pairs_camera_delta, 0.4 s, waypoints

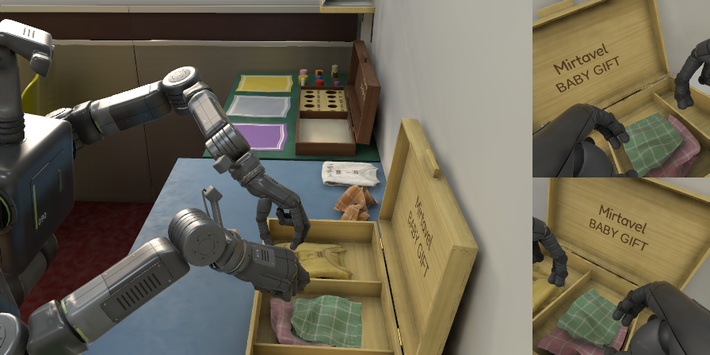R 21 192 919, 11 66 74, 99 -12 -3, 34, tips 15 22 124, 24 71 126, 6 71 126, -10 40 66, -21 39 59. L 31 129 1035, 5 99 13, -97 2 23, 34, tips 15 -22 124, 24 -71 125, 6 -71 125, -10 -40 66, -21 -39 59. Base. Camera 1561, -1 -88 -47

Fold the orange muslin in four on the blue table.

R: position x=+1 y=-4 z=+5 rotation rx=-0.3 ry=-0.1 rz=+0.0 thumb thumb_x=+0 thumb_y=+0 thumb_z=+0 index index_x=+0 index_y=+0 index_z=+0 middle middle_x=+0 middle_y=+0 middle_z=+0 ring ring_x=+0 ring_y=+0 ring_z=+0 little little_x=+0 little_y=+0 little_z=+0 | L: position x=+1 y=-4 z=+5 rotation rx=-0.3 ry=+0.0 rz=+0.0 grip=+1 thumb thumb_x=+0 thumb_y=+0 thumb_z=+0 index index_x=+0 index_y=+0 index_z=+0 middle middle_x=+0 middle_y=-1 middle_z=+0 ring ring_x=+0 ring_y=+0 ring_z=+0 little little_x=+0 little_y=+0 little_z=+0 | base forward=+1 left=+82 turn_left=+0.0
